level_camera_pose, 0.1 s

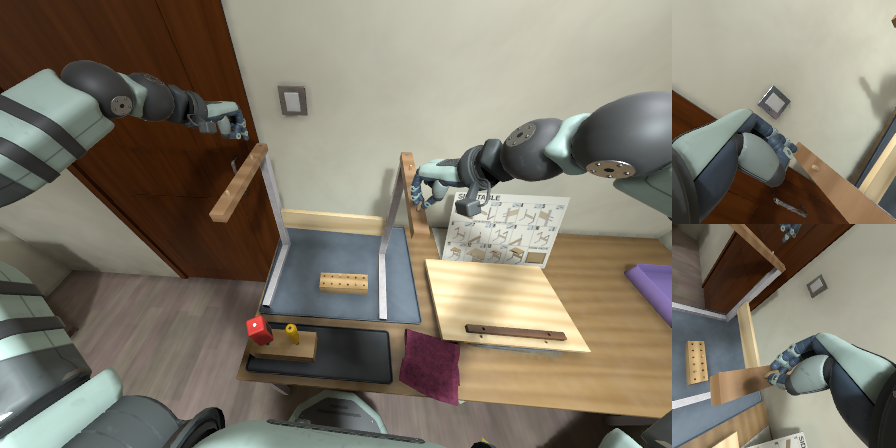R 173 304 334, -1 99 11, -54 -10 84, 2, tips 13 32 105, 20 46 105, 6 46 105, -8 34 54. L -226 267 530, 22 94 27, -36 34 -87, 0, tips 18 -37 67, 14 -40 105, 5 -36 62, -8 -34 55. Base. Head 6 48. Camera 822, 0 74 67, 100 0 0
R543576334499599511446490584002t500500500i500500500m500500500r500500500 L444567383522594527464534413000t500500500i500500500m500500500r500500500 B500500500 E500500

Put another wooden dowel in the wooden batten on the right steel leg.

R543576333499599511446490584000t501501499i500499500m500500499 Li500499501
